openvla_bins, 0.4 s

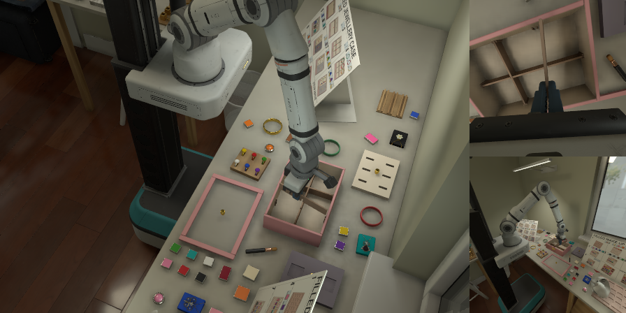R 178 107 1396, 0 59 80, -57 66 -49, 3. Base. Camera 1279, 0 -60 -80

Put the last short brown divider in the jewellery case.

128 141 142 127 114 106 0 128 128 128
